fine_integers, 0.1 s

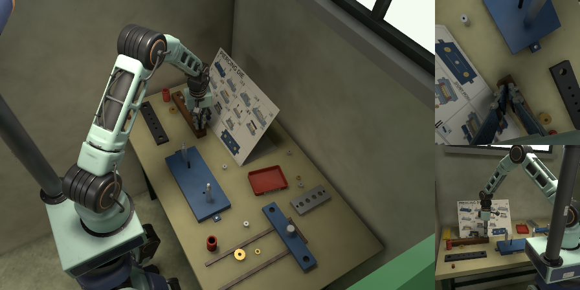R 465 291 64, 0 0 -100, -96 26 0, 7. Base. Camera 91 -506 1099, 30 52 -80, 88 -48 2
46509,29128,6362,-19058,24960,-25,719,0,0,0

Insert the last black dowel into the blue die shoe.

46510,29129,6717,-19055,24953,-27,0,-1,-3,0
